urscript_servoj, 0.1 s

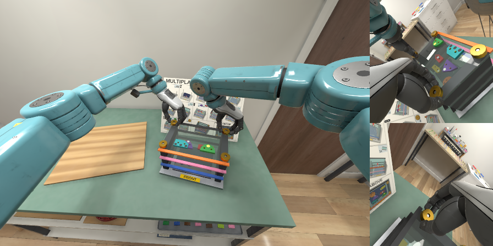R joints 115 5 -112 67 95 -110 151, 552 -130 168, 1 0 -100, -10 -99 0, 23, tips 14 26 125, 24 64 125, 7 65 125. L joints 99 14 -81 44 119 -86 -76, 592 82 168, 0 0 -100, 27 96 0, 23, tips 16 -27 124, 24 -65 126, 7 -64 125. Torso joints 263. Base. Head 4 39. Camera 171 7 508, 77 6 -63, 7 -100 0
servoj([2.0047, 0.0831, -1.9601, 1.1678, 1.6616, -1.9283, 2.6389]) # right
rq_move(194) # right
set_thumb([0.014, 0.026, 0.125]) # right
set_index([0.024, 0.064, 0.125]) # right
set_middle([0.007, 0.065, 0.125]) # right
servoj([1.7206, 0.2516, -1.4184, 0.7648, 2.0791, -1.5047, -1.3278]) # left
rq_move(194) # left
set_thumb([0.016, -0.027, 0.124]) # left
set_index([0.024, -0.065, 0.126]) # left
set_middle([0.007, -0.064, 0.125]) # left
set_torso([0.263])
set_base([0.000, 0.000, 0.0000])
set_head([0.0717, 0.6877])

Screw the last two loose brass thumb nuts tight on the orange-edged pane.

servoj([2.0046, 0.0893, -1.9575, 1.1722, 1.6640, -1.9273, 2.6342]) # right
rq_move(231) # right
set_thumb([0.014, 0.028, 0.125]) # right
set_index([0.024, 0.063, 0.125]) # right
set_middle([0.007, 0.064, 0.125]) # right
servoj([1.7211, 0.2493, -1.4187, 0.7605, 2.0780, -1.5072, -1.3291]) # left
rq_move(231) # left
set_thumb([0.016, -0.029, 0.124]) # left
set_index([0.024, -0.064, 0.126]) # left
set_base([0.000, 0.000, -0.0001])
set_head([0.0733, 0.6885])
